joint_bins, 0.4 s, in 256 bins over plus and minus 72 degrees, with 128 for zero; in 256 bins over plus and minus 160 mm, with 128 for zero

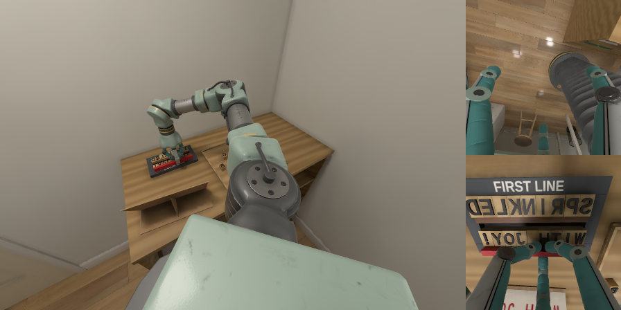R joints 97 72 -112 86 -111 91 -29, 446 -513 894, -3 4 -100, -97 -26 2, 12, tips 0 -12 146, 10 6 145, -16 9 147. L joints 104 39 -83 115 -117 124 -55, 423 160 1088, 0 0 -100, 0 -100 0, 142, tips 0 82 147, 71 -41 147, -71 -41 147. Torso joints 372. Base. Head -74 43. Camera 48 -81 1412, 20 -70 -68, -96 -27 0

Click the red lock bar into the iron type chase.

127 126 128 123 129 128 124 0 128 128 128 127 128 128 127 127 128 128 128 128 128 128 128 128 255 128 128 128 128 128 128 128 128 128 128 128 128 128 128 128
